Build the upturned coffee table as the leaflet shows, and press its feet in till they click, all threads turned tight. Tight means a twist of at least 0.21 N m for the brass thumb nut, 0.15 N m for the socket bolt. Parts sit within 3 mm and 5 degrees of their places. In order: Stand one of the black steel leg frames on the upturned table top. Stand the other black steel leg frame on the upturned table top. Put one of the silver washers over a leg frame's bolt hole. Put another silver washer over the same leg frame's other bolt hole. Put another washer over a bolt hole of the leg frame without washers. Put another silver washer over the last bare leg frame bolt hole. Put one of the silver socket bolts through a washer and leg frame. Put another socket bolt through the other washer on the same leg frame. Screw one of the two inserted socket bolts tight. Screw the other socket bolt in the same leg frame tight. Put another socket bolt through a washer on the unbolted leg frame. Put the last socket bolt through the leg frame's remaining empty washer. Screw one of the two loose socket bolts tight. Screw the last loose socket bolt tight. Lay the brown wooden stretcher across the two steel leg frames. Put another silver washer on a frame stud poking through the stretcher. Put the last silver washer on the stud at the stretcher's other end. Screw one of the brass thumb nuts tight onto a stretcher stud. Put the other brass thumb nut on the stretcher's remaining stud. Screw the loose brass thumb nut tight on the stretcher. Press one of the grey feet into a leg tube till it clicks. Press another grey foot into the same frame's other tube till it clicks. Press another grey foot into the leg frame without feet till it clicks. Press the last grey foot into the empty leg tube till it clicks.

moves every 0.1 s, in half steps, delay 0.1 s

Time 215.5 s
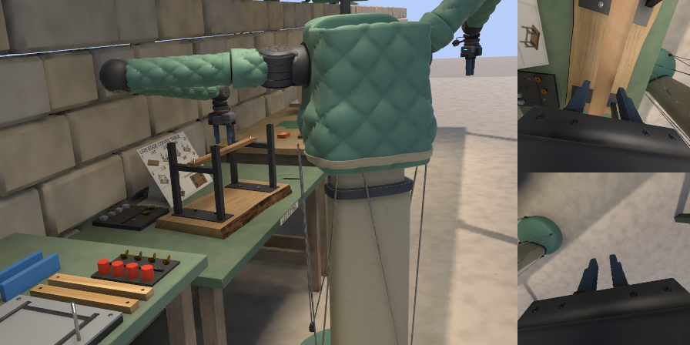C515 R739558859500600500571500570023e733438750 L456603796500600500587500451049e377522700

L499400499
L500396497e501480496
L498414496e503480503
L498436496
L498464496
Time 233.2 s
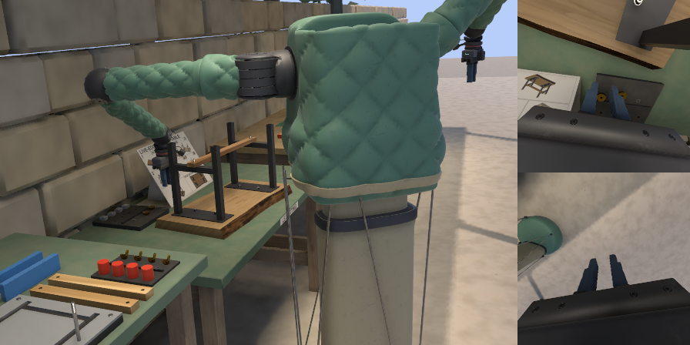C515 R717559798500600500569500573023e715437689 L388650786500600500454500411022e368529678

L418540444501504501500e491520472
L415544441500504500500e492522473
L417542445
L421542447500502500500
L437536456
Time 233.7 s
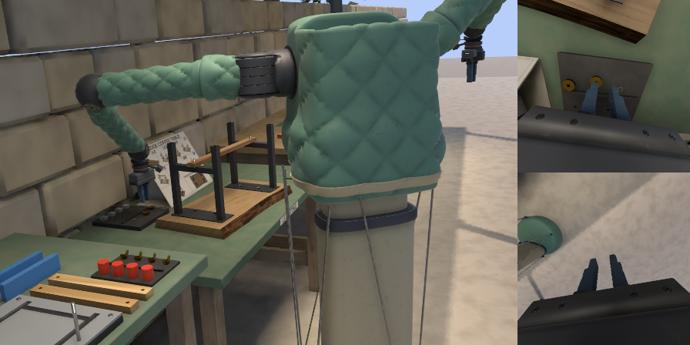C515 R717558798500600500569500573023e715437689 L366662771501600500451500413022e365533667

L460526473
L478514485
hold
L501498499
hold
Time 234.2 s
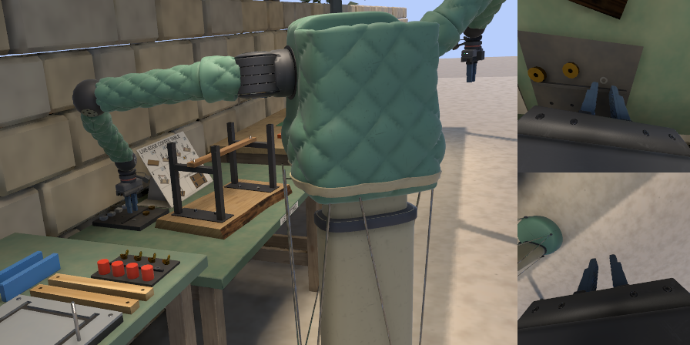C515 R716558798500600500569500573023e715437690 L358667766501600500451500413022e365535665

hold
hold
L501496499
hold
L501496499
L501496499
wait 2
L500516497
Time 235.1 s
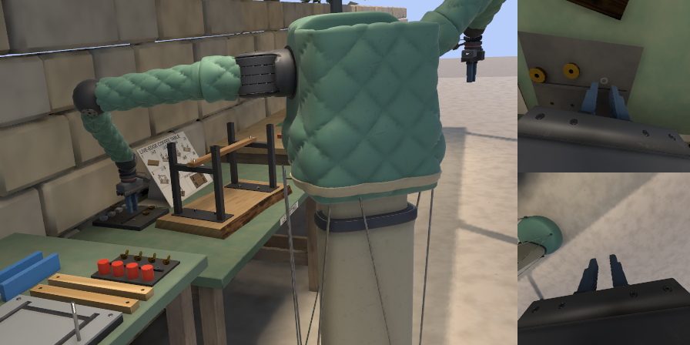C515 R717558798500600500569500573023e715437690 L359667766500600500451500413022e365535665

L500534497e509518531
L500540497e511520535
L499528501
L500520497
L500510497
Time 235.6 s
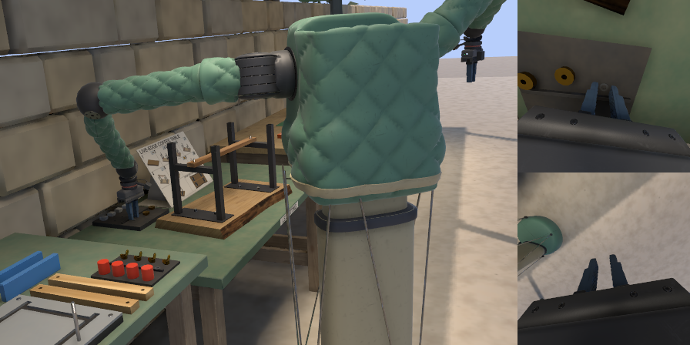C515 R716558799500600500569500573023e715437689 L359676766501600500451500413022e367539669

L500504497
hold
hold
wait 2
L501498499500500500491
hold
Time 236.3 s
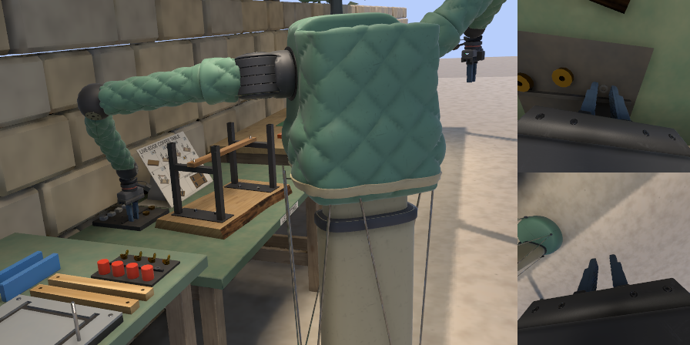C515 R717558798500600500569500573023e715437689 L358676766500600500451500413022e367539670

hold
hold
hold
hold
L500474497
L504446496
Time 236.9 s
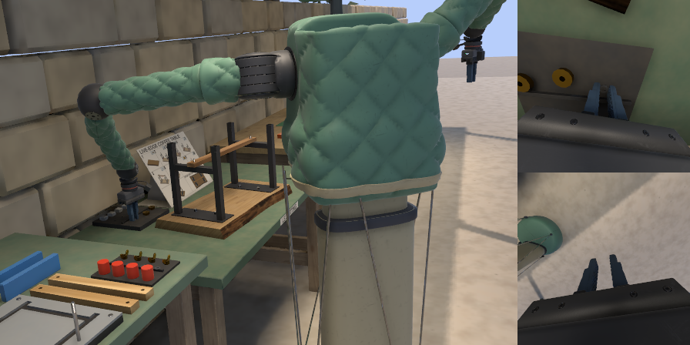C515 R717558799500600500569500573023e715438689 L359675766500600500451500413015e366539669

L517418486500496500500e488464469
L531404474500492500500e486454456
L542402462500486500500
L550408457500484500500
L557416452500480500500
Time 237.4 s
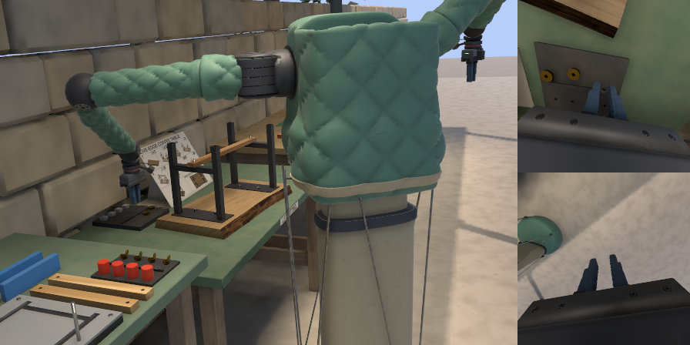C515 R717558798500600500569500573023e715437689 L367652759500600500458500409016e362528653

L558418451499478499500
L555418448499476499500
L553418448499474499500
L556412451499468499500
L557416455499466499500
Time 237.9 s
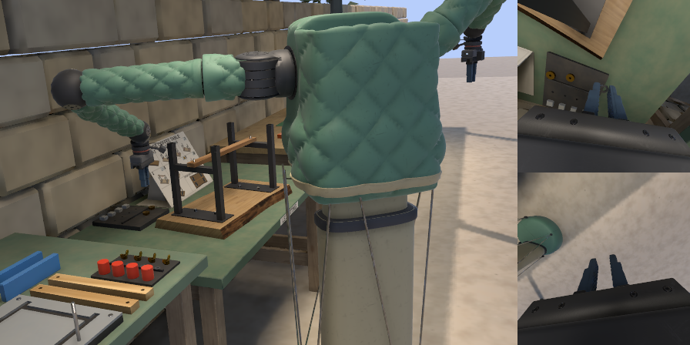C515 R717558798500600500569500573023e715437690 L382631747500600500481500402015e361525632

L564416468500466500500
L573422479500466500500
Re499506513 L585430493499470499500e499486513
L592442502499474499500e499482535
L599450512499478499500e498482551
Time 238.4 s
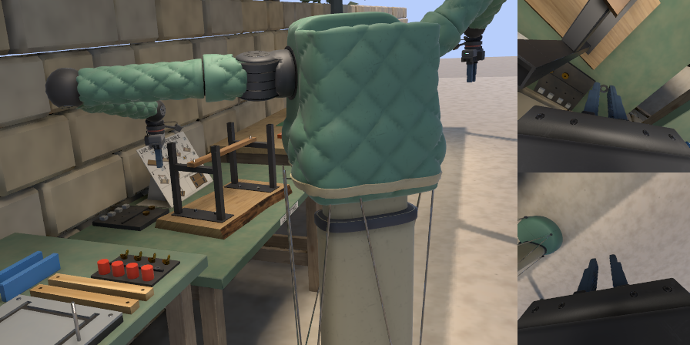C515 R717558798500600500569500573023e715438690 L402612742499600500510500400015e361523628

L602458515499480499500e498484562
L601466516500482500500e502480574
L599472518501484499500e505480579
L578486514501488499500e504484568
L548498510499492499500
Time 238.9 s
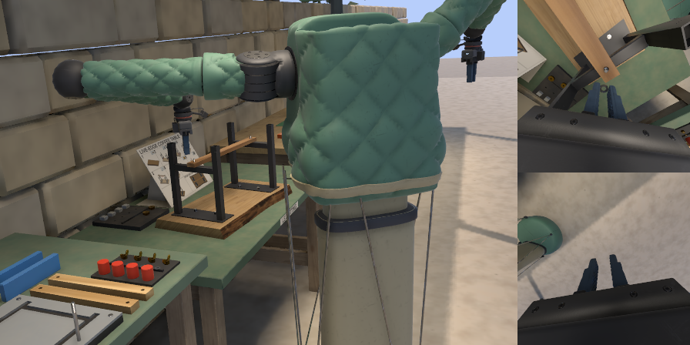C515 R717559799500600500569500573023e715438690 L427604747500600500525500403015e361518643

L526498505
hold
L498500496
hold
hold
